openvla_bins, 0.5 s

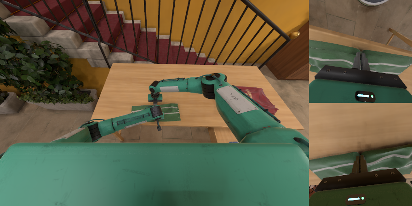R 6 22 888, 0 65 76, 100 -4 3, 2. L 9 128 821, -1 34 94, -100 4 -2, 4. Base. Head 0 57. Camera 1606, 0 -54 -84

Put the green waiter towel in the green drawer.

128 113 104 128 128 128 5 128 112 103 128 128 128 0 128 128 128 128 128
